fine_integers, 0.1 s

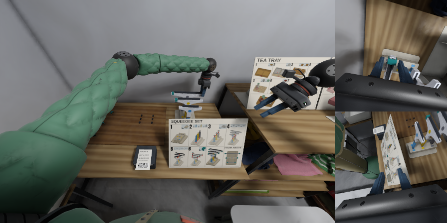R 532 -350 376, -5 61 -79, 100 9 0, 36. L 880 -179 221, 0 0 -100, -100 -9 0, 38. Base. Camera 146 2 696, 73 8 -68, 11 -99 -1
53177,-34963,37564,-17483,-19051,-6032,3570,88049,-17902,22106,-23185,21189,-63,3827,0,0,0

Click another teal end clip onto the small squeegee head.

53171,-34981,37560,-17491,-19060,-6018,3570,88038,-17915,22121,-23188,21193,-76,3827,6,2,0
